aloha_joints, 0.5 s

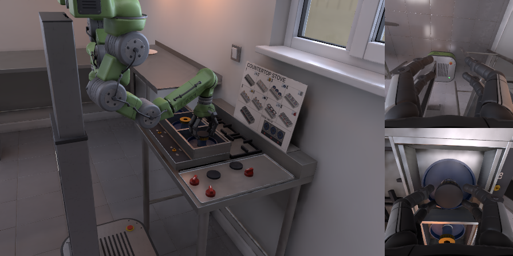R joints -11 -28 70 72 118 150 -54, 428 -128 107, 0 0 -100, -100 -6 0, 55, tips 19 -36 146, 18 35 147, -18 35 146, -18 -35 146. L joints 88 -57 81 89 120 148 -145, 90 454 121, 0 0 -100, 100 6 0, 60, tips 18 38 147, 18 -38 146, -18 -38 146, -18 38 146. Torso joints 754. Base. Camera -189 -1215 728, 41 80 -43, 90 -44 5
[1.535, -0.991, 1.409, 1.546, 2.095, 2.579, -2.523, 0.47, 0.018, 0.038, 0.147, 0.018, -0.038, 0.146, -0.018, -0.038, 0.146, -0.018, 0.038, 0.146, -0.196, -0.489, 1.217, 1.254, 2.061, 2.621, -0.940, 0.43, 0.019, -0.036, 0.146, 0.018, 0.035, 0.147, -0.018, 0.035, 0.146, -0.018, -0.035, 0.146, 0.754, 0.000, 0.000, 0.000]

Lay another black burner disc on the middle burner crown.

[1.535, -0.991, 1.409, 1.546, 2.096, 2.579, -2.523, 0.48, 0.018, 0.038, 0.147, 0.018, -0.039, 0.147, -0.018, -0.039, 0.147, -0.018, 0.039, 0.147, -0.193, -0.503, 1.264, 1.234, 2.035, 2.651, -0.969, 0.46, 0.018, -0.037, 0.146, 0.018, 0.037, 0.147, -0.018, 0.037, 0.146, -0.018, -0.037, 0.146, 0.754, 0.000, 0.000, 0.000]
